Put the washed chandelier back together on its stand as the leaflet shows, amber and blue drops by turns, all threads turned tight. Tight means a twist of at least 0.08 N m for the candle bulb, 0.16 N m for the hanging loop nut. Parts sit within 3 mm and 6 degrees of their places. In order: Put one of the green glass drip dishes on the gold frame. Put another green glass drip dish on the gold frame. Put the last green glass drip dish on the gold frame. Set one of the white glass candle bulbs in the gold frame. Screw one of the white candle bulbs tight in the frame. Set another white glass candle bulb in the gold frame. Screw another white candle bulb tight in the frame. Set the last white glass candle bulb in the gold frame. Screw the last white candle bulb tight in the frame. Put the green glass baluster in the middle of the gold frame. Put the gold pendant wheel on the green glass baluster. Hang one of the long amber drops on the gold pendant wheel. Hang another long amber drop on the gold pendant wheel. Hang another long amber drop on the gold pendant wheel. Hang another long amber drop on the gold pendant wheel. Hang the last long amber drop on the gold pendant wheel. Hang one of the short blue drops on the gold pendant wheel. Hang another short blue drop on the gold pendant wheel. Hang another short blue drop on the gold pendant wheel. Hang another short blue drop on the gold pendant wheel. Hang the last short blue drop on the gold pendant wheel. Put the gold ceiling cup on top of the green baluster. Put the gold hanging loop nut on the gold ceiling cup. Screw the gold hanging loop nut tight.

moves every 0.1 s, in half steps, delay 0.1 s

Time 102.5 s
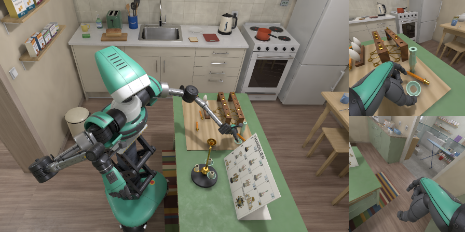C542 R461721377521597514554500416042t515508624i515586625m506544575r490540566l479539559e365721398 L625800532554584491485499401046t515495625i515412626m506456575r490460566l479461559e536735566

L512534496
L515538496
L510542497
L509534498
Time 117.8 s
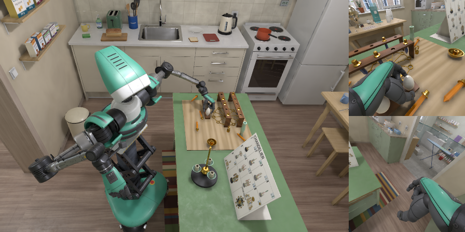C542 R461721377521597514554500416042t515508624i515586625m506544575r490540566l479539559e365720399 L580801600487587452404500526025t515481624i515426625m506457574r490460566l479461559e491721618

Lt500496500i500504500
Lt500496500i500504500
Lt500496500
Lt500496500i500504500
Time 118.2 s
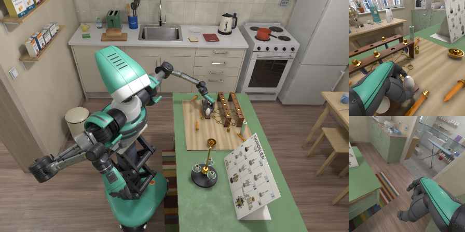C542 R461721377521597514554500416042t515508624i515586625m506544574r490540566l479539559e365720399 L580801600487587452404500526020t516477625i515429625m506457574r490460566l479461559e491721618

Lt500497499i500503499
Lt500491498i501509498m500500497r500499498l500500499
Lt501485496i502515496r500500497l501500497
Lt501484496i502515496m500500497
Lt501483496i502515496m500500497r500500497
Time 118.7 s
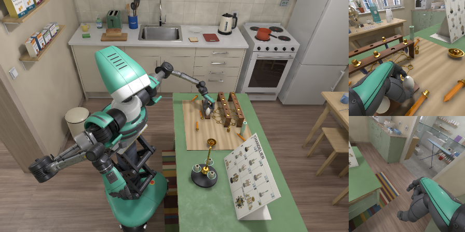C542 R461721377521597514554500416042t515508624i515586625m506544574r490540566l479539559e365720399 L580801600487587452404500526018t515476624i516431625m506456572r490460564l479461558e491721618

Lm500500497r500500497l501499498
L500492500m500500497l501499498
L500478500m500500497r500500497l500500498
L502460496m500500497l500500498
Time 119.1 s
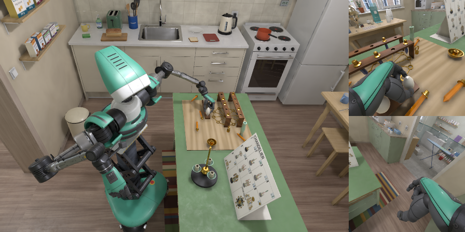C542 R461721377521597514554500416042t515508624i515586625m506544575r490540566l479539559e365720399 L580799600487587452404500526017t515475624i516431625m506456568r491460560l479460554e490720618

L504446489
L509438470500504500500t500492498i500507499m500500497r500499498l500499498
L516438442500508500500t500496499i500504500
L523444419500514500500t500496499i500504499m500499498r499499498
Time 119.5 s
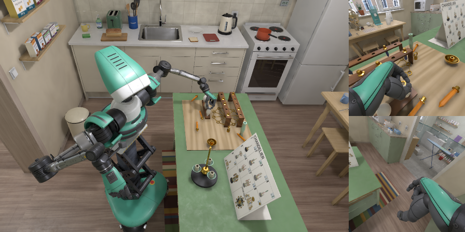C542 R461721377521597514554500416042t515508624i515586625m506544575r490540566l479539559e365720399 L581788594486587452404500529000t516460621i517446622m506456564r491459558l479460552e488718619

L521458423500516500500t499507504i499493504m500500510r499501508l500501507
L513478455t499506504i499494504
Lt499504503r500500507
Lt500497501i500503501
